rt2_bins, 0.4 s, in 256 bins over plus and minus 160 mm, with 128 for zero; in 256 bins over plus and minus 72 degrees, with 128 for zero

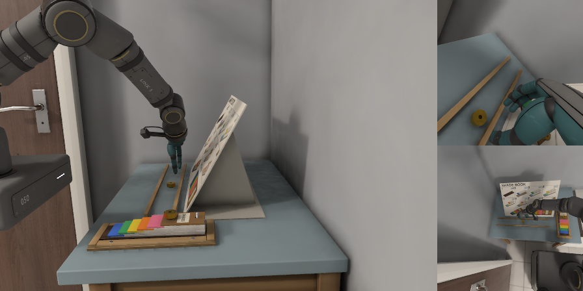R 434 301 842, 1 1 -100, 2 100 1, 40, tips 12 13 104, 20 66 105, 6 65 106. Base. Camera 533 -649 1101, 3 98 -20, 100 -4 -3

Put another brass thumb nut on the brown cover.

0 128 128 128 128 129 128 128 128 128 128 128 128 128 128 128 128 128 128 128
